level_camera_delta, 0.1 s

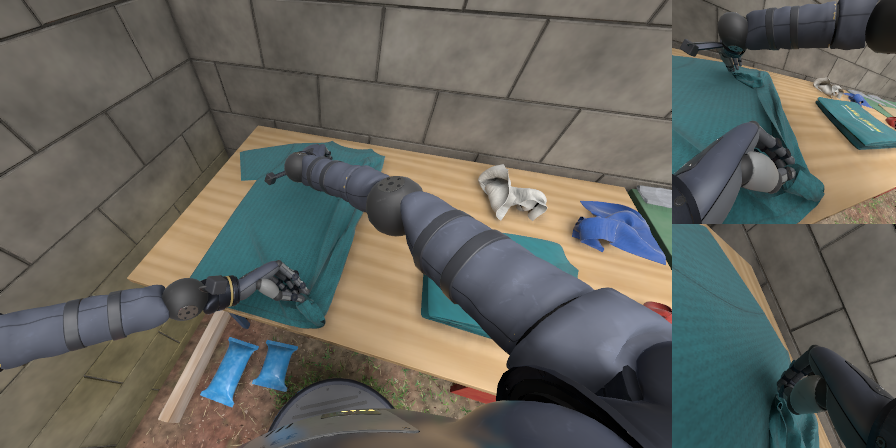R -51 556 662, 36 87 34, -17 -30 94, 0, tips 15 50 120, 17 57 125, 4 50 124, -12 50 122, -28 51 110. L -77 542 230, 79 57 -23, -28 0 -96, 1, tips 15 -37 125, 23 -52 126, 4 -53 126, -12 -47 122, -28 -49 109. Base. Head -10 52. Camera 1389, 0 79 62, 100 0 0

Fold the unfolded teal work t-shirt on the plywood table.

R500500500t503513493i502486495m500498499r499504501l500505500 L500500500500500500499t503471486i497514493m500507496r500497500l499497501 B500500500
